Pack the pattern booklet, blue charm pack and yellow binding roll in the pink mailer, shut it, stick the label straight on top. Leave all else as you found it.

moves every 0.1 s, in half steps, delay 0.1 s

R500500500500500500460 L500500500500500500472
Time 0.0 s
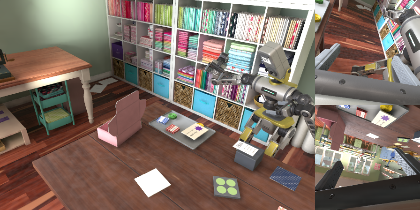C529 R606655652447546429583543466110e637692725 L688671565455537581580477555110e756709519

R499512476498498504460 L503490494496498498500
R495532437495496507460 L506476485491494491500
R496544411495494511500 L509468477489490489500
R499544405495492511500 L509466473487490488500
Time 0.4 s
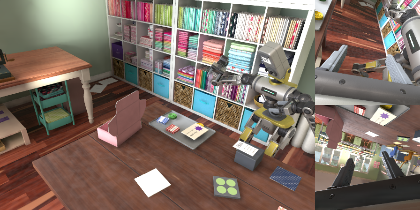C529 R605659643447543427582546467059e637694724 L689668563454542578578476558082e756705517

R504538414497492512500 L509470477489492489500
R504530426499492510500 L506474481491492491500
R505524434501492508500e489440511 L506480485493492493500
R505522438503494508500e475458491 L506480485493492493500
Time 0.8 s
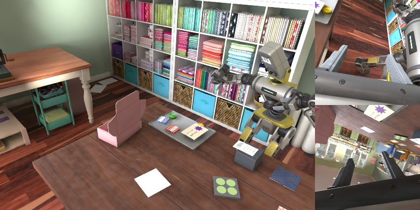C529 R606667626448538424581552471059e636691725 L691662559453552572572475565082e756695512

R507522436503494508500e456512447 L504482482493492491500
R510522431503492508500e448544422 L502482482493492491500
R511524423505490509500 L500482482493492493500
R514526411509488511500 L500480480491488493500
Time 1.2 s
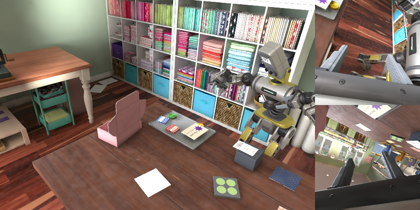C529 R608672611450537422579557476059e628690716 L692658555452558566566475570082e756688510

R517528401511488513500e458526395 L495488477493484493500
R521526400513486514500 L486500478494482495500
R523524400513486514500 L479514486498482500500
R523524400515488514500 L472528495501484506500
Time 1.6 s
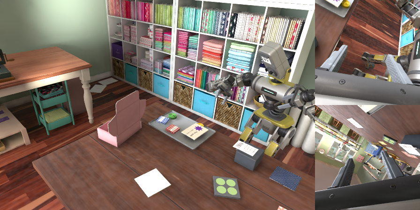C529 R612677590454539420574566489059e620696694 L690657551448563557557476579082e756683509

R523524400515488514500 L470540501505486511500
R525522400517486514500 L469546505505488513500
R525522402517486514500 L469546509506490515500
R525520402517488514500 L469546511506492515500
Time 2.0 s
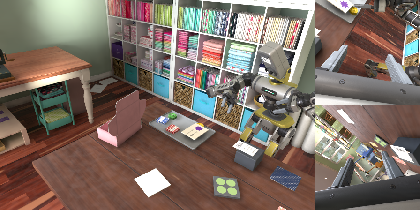C529 R617682569457543421567574504059e617697671 L683665551438557553550477583082e761688511

R521516424513490512500 L477536507505494513500
R510506463 L490518503
R501500494502498500500
hold
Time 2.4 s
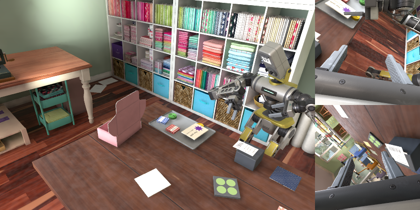C529 R621685556458546422561578513059e618695656 L680671552432551552549479585082e765696514

R498500502500500500500
hold
R500502500
R500512500e500512500 L500510500e498510500
R500526500e500526500 L500526500e498526500
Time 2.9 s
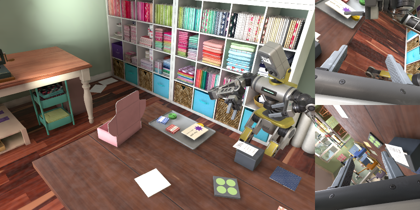C529 R621685556458547422561578514059e618695656 L680671552432551552549479584082e765696514

R500542500e500540502 L500542500e500540500
R500550500e500548502 L500550500e502548502
R500552500e502550502 L500552500e504550502
R500546500e500546502 L500546500e502546502
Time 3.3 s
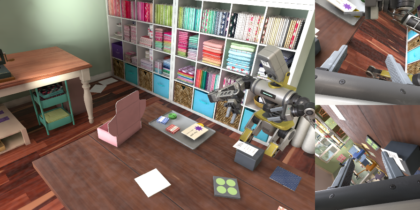C529 R621693556458547422561578514059e618702657 L680679552432551552549479584082e765704515

R500534502e498538500 L500534500e496538498
R500518502e498524498 L500518500e494524495
hold
hold
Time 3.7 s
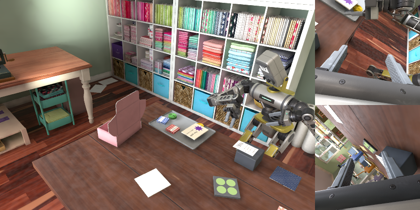C529 R621701556458547422561578514059e618710657 L679687552432551552549479584082e765712514

hold
hold
hold
B500500495
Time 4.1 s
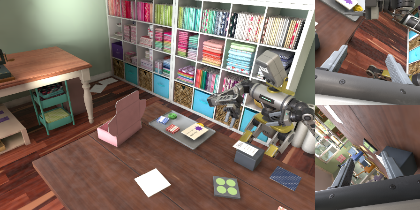C529 R621700556458547422561578514059e618710656 L680687552432551552549479585082e765712514

B500500483
B500500468
R498500502 B500500454
L498500502 B500500443
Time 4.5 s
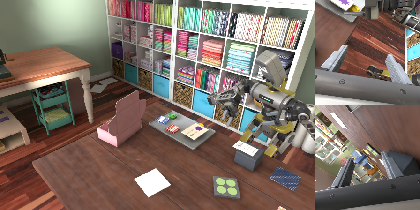C529 R616700563453547425562578510059e619710662 L674687555436551557554479581082e759712513

B501500434
B501500429
B500500427
R500500502 B500500429
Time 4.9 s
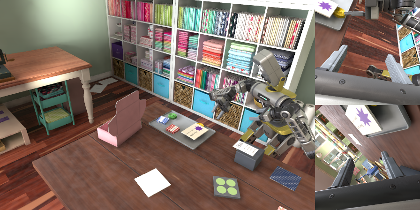C529 R603700587439547436563578497059e626710682 L659687568448551568569478569082e735712509

B500500435
B501500444
R500500498 B500500455
B500500469
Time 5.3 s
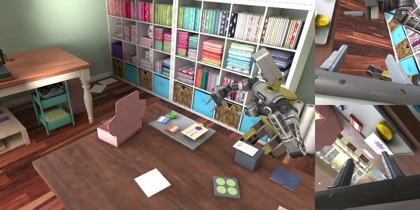C529 R597700611428547448561578485059e637710701 L648687582462551577581479555082e710712510

R500500498 L502500498 B500500484
R500500496
hold
hold
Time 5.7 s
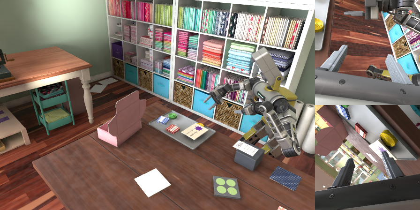C529 R596700616426547451561578483059e641710706 L646687585465551578583479551082e702712511

hold
R498500496502498502500
R497504473507492507500
R496510449513484514500
R493512437516480518500
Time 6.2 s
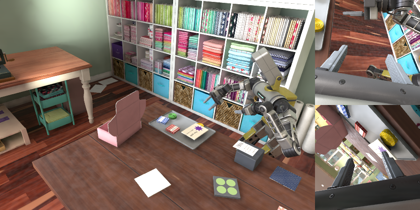C529 R595701614427546450559579486059e641710704 L646687585465551578583479551082e703712511

R493512439518478518500
R492512443518478518500
R492514443516478518500
R490516445516478518500
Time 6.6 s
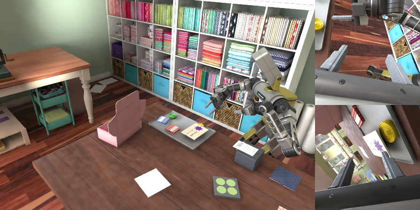C529 R594703601429543445549587505059e639708697 L646687585465551578583479551082e703712511

R490518449516478516500
R490516451516476516500
R491514455517478514500
R495510471511486509500
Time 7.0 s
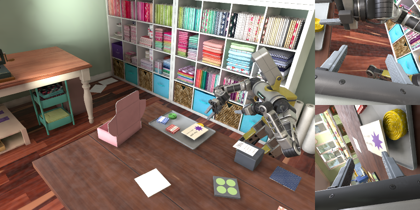C529 R592707589433542438535591523059e637705692 L646687585465551578583479551082e703712511

hold
hold
hold
R496532498
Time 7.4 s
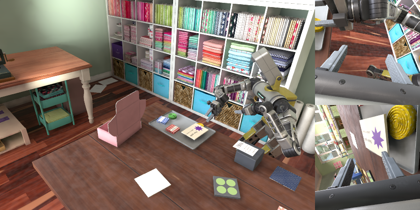C529 R591708586435542436529591530059e637704690 L646687585465551578583479551082e703712511

R493562493
R489564489
R489548489
R485530486
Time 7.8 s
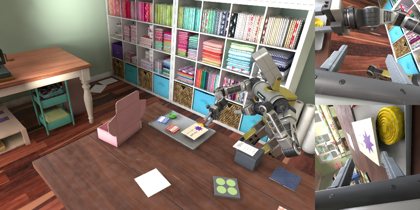C529 R590718584435542436530591530059e638709689 L646687585465551578583479551082e703712511

R480516482
R476506477
R475502475
R473500473
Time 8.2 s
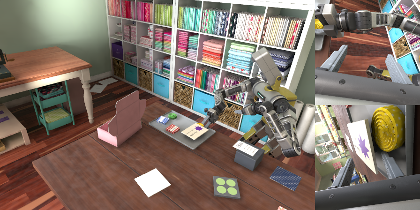C529 R586722580435542436530591530059e639710685 L646687585465551578583479551082e703712511

R473500473
R482500484
hold
hold
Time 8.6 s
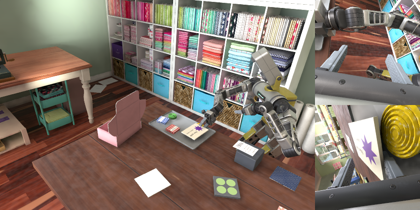C529 R581722575435542436530591530059e639708678 L646687585465551578583479551082e703712511

hold
R500500500500502500460
R500500500500502500460
R500500500500500500462
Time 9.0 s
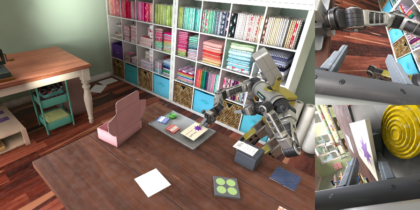C529 R581722575435542437530591530023e639708678 L646687585465551578583479551082e703712511

R500500500
hold
hold
hold
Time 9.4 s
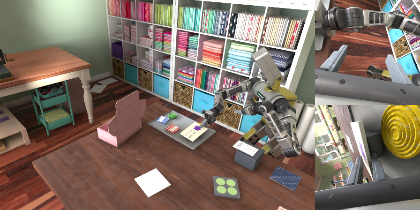C529 R581722575435542437530591530016e639708678 L646687585465551578583479551082e703712511

hold
hold
R500502500500500498500
hold
hold
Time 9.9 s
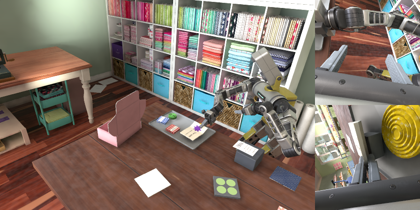C529 R581722575435542436530591529006e639708678 L646687585465551578583479551082e703712511

R502458502
R506414505
R509392507500498500500
R513400512500496500500
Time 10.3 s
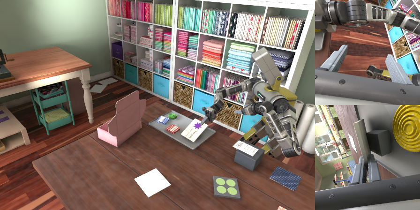C529 R581713576435542437530591530006e637703679 L646687585465551578583479551082e703712511

R522414523502492500500
R534430536502488500500
R549452550502482500500
R559468561502478498500
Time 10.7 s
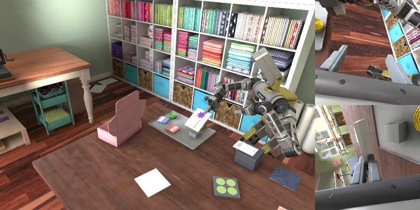C529 R586695581439543433529590532006e635693684 L646687585465551578583479551082e703712511

R569482570504474498500
R574488573504472498500 L498500500500498500500
R578492575504470498500 L492504501498494500500
R578490577504470498500 L486506502498490500500
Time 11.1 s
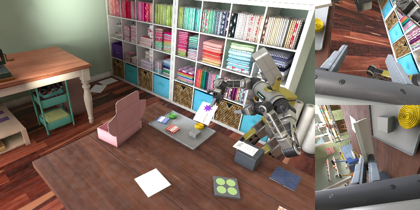C529 R600689595452545425523589539006e636692702 L646687585465551578583478551082e703712511

R578490577504470496500 L479508506498486500500
R578490577504470496500 L473512507496482500500
R578490577502470498500 L465514506496476498500
R578492579502470498500 L459518507496472498500
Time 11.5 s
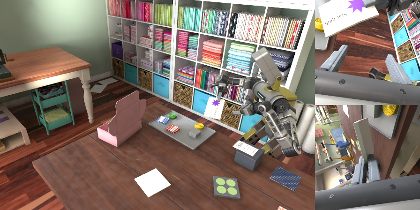C529 R617687612470548418515588546006e642692721 L641689586457553573577479560082e702711511

R578492579504470498500 L453520509494468497500
R578490579504470498500 L449522508494464497500
R574490575504472498500 L447522508494464497500
R569492570504474496500 L447524508492464497500
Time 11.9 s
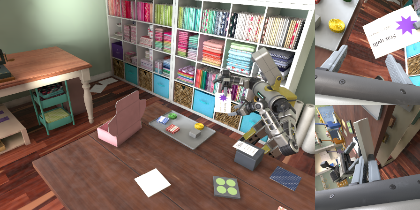C529 R633685629489550414505587550006e653693737 L631693587443556560561480577082e697708511

R559492561502478496500 L447522508492462499500
R550494552502480498500 L449522508494462499500
R538496541502484500500 L451522507494462497500
R527496529502488498500 L449522506494462497500
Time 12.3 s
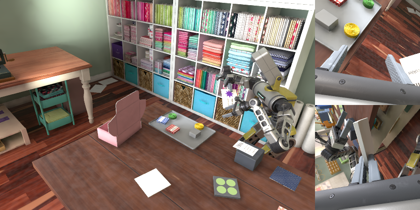C529 R646683642504552415497585552006e663694747 L620698589430560540538483591082e685709517

R516498518 L449522506494464497500
R509498509500498500500 L451522507492464497500
R504500504 L451522507492462499500
L451522507494462499500
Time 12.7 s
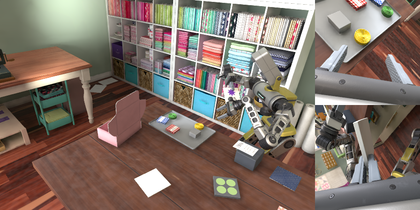C529 R651682647508553416494585553006e667693749 L609703591424563517511487599082e673710527

L453522507494464497500e454488547
L455522507494464497500e457474543
L455520507492464497500e459468544
L455520507492464497500e461466546
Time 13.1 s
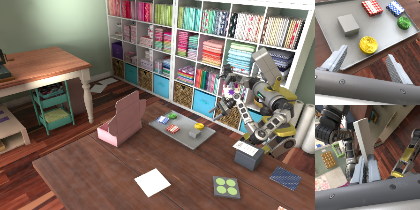C529 R651683647508553416494585553006e667694750 L599708592424564492483492598082e663707537

L455522507494464497500e462466550
L455522507494464499500e466468552
L457520507494464499500e467466559
L461518508494466497500e471470561
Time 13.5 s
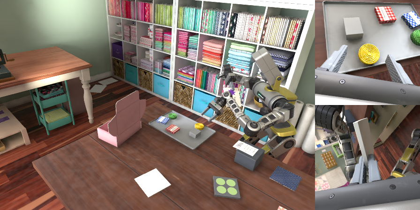C529 R651683647508553416494585553006e667693750 L589712594430565469457497590082e654700548

L475512505496480498500e484482538
hold
hold
hold
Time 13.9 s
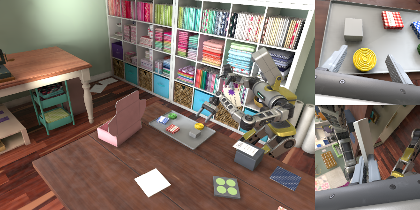C529 R651683647509553416494585553006e667693750 L583715595437564456443501582082e650696556

L494534497500500500500e503502492
L489566495e503500490
L489570493e503500490
L493554495e500498496
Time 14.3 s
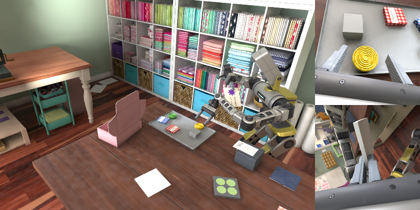C529 R651683647508553416494585553006e667693750 L582722594437564456443501582082e651696555

L496542498e501490494
L496532498e498488500
L498518500e500494498
L500510500e500498500
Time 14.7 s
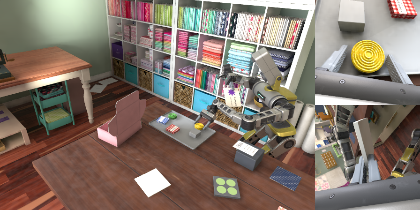C529 R651683647508553416494585553006e667693750 L581731593437564456443500582082e651694554

hold
L502510500500500498500
hold
L500510500500500498460
L500506500500500498460
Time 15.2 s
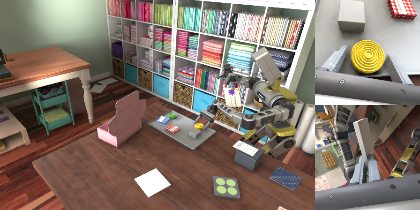C529 R651683647508553416494585553006e667693750 L581731593436563456443500582082e651693554

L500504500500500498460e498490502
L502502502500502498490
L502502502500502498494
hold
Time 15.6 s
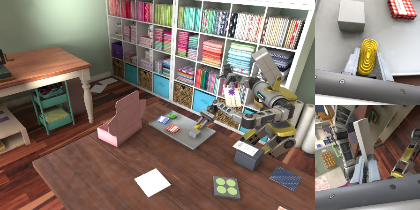C529 R651683647508553416494585553006e667694750 L581731593436564456443500582032e651692554

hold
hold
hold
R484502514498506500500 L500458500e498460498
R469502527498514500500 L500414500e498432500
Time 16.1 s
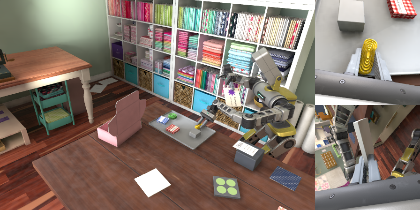C529 R651682647508553416494585553006e667694750 L581731593437564456443500582026e651692554

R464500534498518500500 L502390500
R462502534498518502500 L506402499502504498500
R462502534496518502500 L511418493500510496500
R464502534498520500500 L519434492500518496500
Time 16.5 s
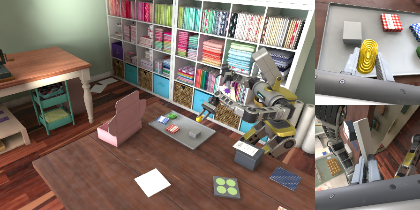C529 R643683654499552414500586552006e674693754 L582712593436565458444500583034e651679553

R464502532498520500500 L527454489500524496500
R462502532498518500500 L534468486500530496500
R462502534498518502500 L540480486501534494500
R464502534498518502500 L542482487501536494500
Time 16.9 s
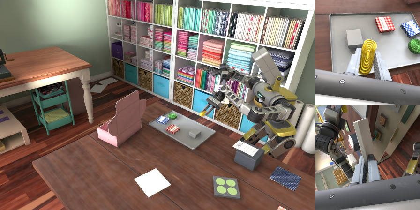C529 R635683661487550414507587549006e681691758 L587701591432567469460501591026e656674544

R464502534498518502500 L542484485501538494500
R462500534498518500500 L544486485501538492500
R462502534498518500500 L544486485501536492500
R464502534496518500500 L544484487501536494500
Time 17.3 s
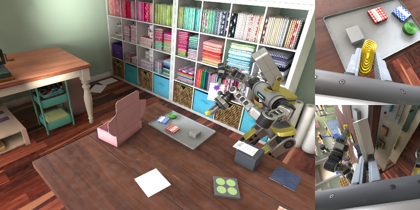C529 R627684668475548416513588547006e687689760 L597697588429570489486502599026e665674530

R464502534496520502500 L544484485501536494500
R464502534498518502500 L546484485501536492500
R464502534498518500500 L546484485501536492500
R466502532498518500500 L542486487501534494500
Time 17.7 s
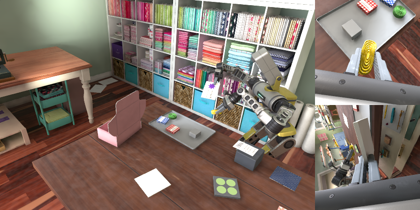C529 R620684675463546419519589542006e692686761 L606694585432573508513502599026e676676520

R480502520 L527492491500522496500
R491500507
R498500502
L498500500500500500500
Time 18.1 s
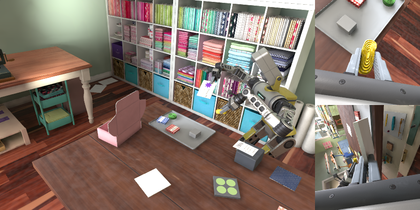C529 R615684680457546422522589540006e693686761 L612692583437575519530501595026e682677515

hold
hold
hold
B502500496
B506500488
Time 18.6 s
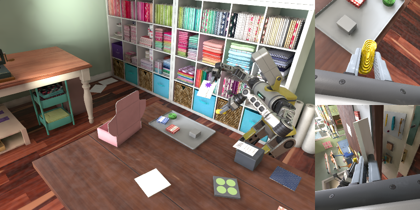C529 R615684680457546422522589540006e693686761 L612692583437575519530501595026e682677515

B511500479
L498500502 B515500471
B519499463
R500500502 L500500502 B523499455
